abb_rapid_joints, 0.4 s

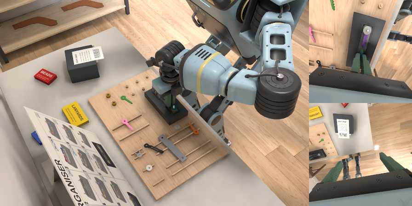R joints 161 49 -94 103 121 -108 59, 438 -249 339, 0 0 -100, 0 -100 0, 110. L joints 128 50 -101 126 89 -83 -14, 417 202 58, 0 1 -100, -100 -1 0, 6. Torso joints 336. Base. Camera 800 732 860, -33 -54 -78, -84 55 -3
T_ROB_R: MoveAbsJ [160.7,48.5,-94.3,103.1,121.5,-107.8,58.6], vmax, fine, tool0;
T_ROB_R: g_MoveTo 110.0;
T_ROB_L: MoveAbsJ [127.8,50.0,-101.0,125.9,89.1,-82.8,-14.0], vmax, fine, tool0;
T_ROB_L: g_MoveTo 6.3;
Set_torso [336.1];
Set_base [0.0,0.0,0.0];

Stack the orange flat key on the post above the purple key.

T_ROB_L: g_MoveTo 17.3;
Set_base [0.1,0.0,0.0];
